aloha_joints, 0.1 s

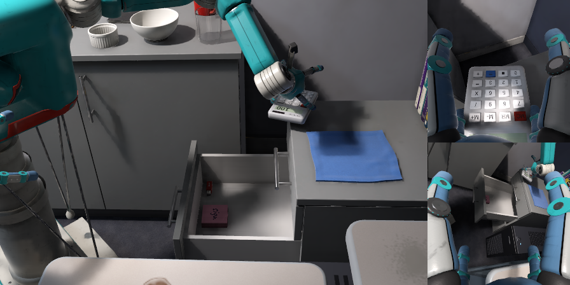R joints 54 39 -23 110 114 -79 56, 392 -61 588, -31 85 -43, 95 28 -13, 126, tips 0 -73 123, 72 0 123, 0 72 123, -72 0 123. L joints 56 85 -83 86 50 -95 -86, 351 717 384, -33 80 -51, 51 60 62, 126, tips 0 73 123, 73 0 123, 0 -82 118, -76 0 121. Torso joints 260. Camera 1103 -178 1056, -63 50 -60, 65 76 -6
[0.984, 1.488, -1.443, 1.505, 0.871, -1.662, -1.492, 1.00, 0.000, 0.073, 0.123, 0.073, 0.000, 0.123, 0.000, -0.082, 0.118, -0.076, 0.000, 0.121, 0.936, 0.687, -0.393, 1.911, 1.989, -1.383, 0.979, 1.00, 0.000, -0.073, 0.123, 0.072, 0.000, 0.123, 0.000, 0.072, 0.123, -0.072, 0.000, 0.123, 0.260]

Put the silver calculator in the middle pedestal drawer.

[0.961, 1.545, -1.442, 1.782, 0.845, -1.761, -1.359, 1.00, 0.000, 0.073, 0.123, 0.072, 0.000, 0.123, 0.000, -0.074, 0.122, -0.067, -0.001, 0.124, 0.936, 0.688, -0.393, 1.912, 1.988, -1.382, 0.979, 1.00, 0.000, -0.073, 0.123, 0.072, 0.000, 0.123, 0.000, 0.072, 0.123, -0.072, 0.000, 0.123, 0.260]
